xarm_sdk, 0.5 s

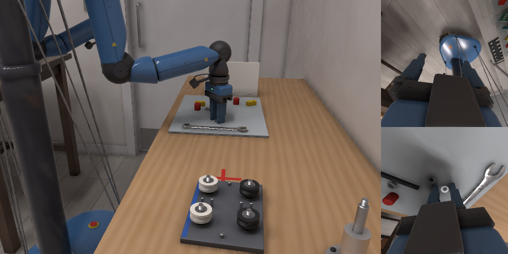R 420 -328 21, 0 0 -100, -8 -100 0, 29. L 276 250 87, 0 0 -100, 0 -100 0, 94. Base. Camera -268 -1132 427, 54 75 -38, 81 -58 0
right.set_servo_cartesian([420.2, -327.6, 20.9, 180.0, 0.0, -4.6])
right.set_gripper_position(263)
left.set_servo_cartesian([276.1, 250.1, 87.1, 180.0, 0.0, 0.0])
left.set_gripper_position(850)
base.move(0.0, 0.0, 0.0)

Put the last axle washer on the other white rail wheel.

right.set_servo_cartesian([419.6, -328.2, 19.6, 180.0, 0.0, -4.6])
right.set_gripper_position(212)
left.set_servo_cartesian([276.4, 249.9, 87.0, 180.0, 0.0, 0.0])
base.move(-0.2, -0.1, 0.0)
